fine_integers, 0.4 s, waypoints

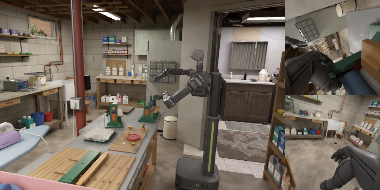R 575 -505 311, 36 31 -88, 74 -67 7, 64, tips 13 1 104, 18 77 106, 3 78 106, -10 78 102, -23 77 91. L 525 -100 158, 91 -2 -41, 2 100 0, 39, tips 12 -13 104, 18 -65 106, 3 -65 105, -10 -64 102, -23 -66 92. Base. Camera 112 2060 667, 24 -95 -20, -97 -25 2
57462,-50485,31123,-26631,-12085,-7006,6416,1253,72,10432,1814,7685,10590,337,7812,10564,-1029,7798,10196,-2265,7655,9108,52465,-9976,15811,262,19905,-117,3905,1218,-1347,10429,1750,-6545,10559,279,-6480,10476,-1029,-6386,10166,-2318,-6609,9193,0,0,0

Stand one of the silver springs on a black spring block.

57476,-50485,31104,-26641,-12092,-6998,6382,1245,84,10434,1810,7703,10588,335,7794,10564,-1025,7803,10192,-2329,7962,8973,52482,-10005,17697,262,19906,-116,3852,1261,-1387,10454,1725,-6463,10532,282,-6494,10473,-1026,-6459,10162,-2323,-6654,9188,-1,3,2
